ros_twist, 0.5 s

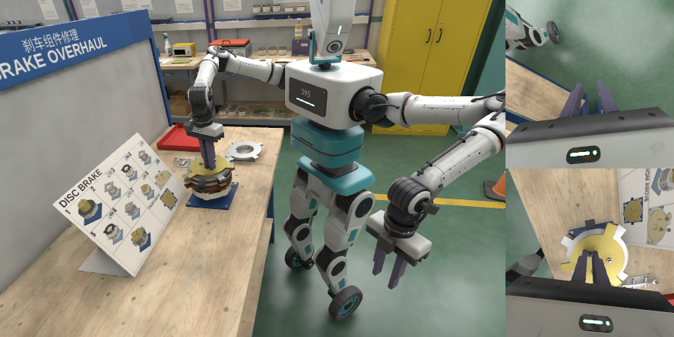R 503 -93 157, 0 -1 -100, 49 -87 1, 12. L 299 520 68, -1 0 -100, 0 100 0, 36. Base. Camera 792 773 707, -40 -74 -54, -86 50 -6

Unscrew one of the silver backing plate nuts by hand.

right_twist: {linear: {x: 0.001, y: 0.001, z: 0.000}, angular: {x: 0.00, y: 0.01, z: 2.25}}
right_gripper: {position: 0.000}
left_twist: {linear: {x: 0.000, y: 0.000, z: 0.000}, angular: {x: 0.00, y: 0.00, z: 0.00}}
left_gripper: {position: 0.036}
cmd_vel: {linear: {x: 0.000, y: 0.000}, angular: {z: 0.000}}
